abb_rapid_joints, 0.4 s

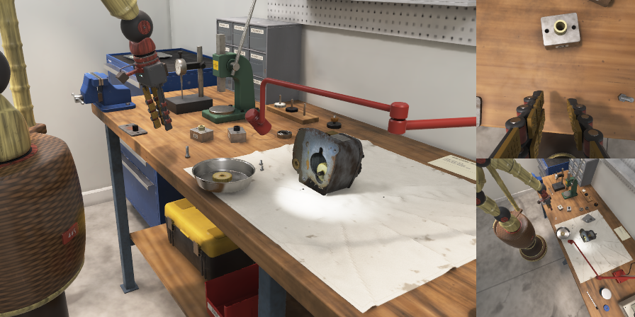R joints -55 -12 46 111 1 22 2, 291 370 77, 12 18 -98, 79 -61 -1, 31. Torso joints 250. Camera 811 -800 464, -23 90 -37, 97 25 0
MoveAbsJ [-54.7,-11.6,45.5,110.7,0.7,22.4,1.8], vmax, fine, tool0;
g_MoveTo 31.1;
Set_torso [249.7];

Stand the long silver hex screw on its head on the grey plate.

MoveAbsJ [-38.2,-19.0,54.1,108.8,26.0,18.1,-45.1], vmax, fine, tool0;
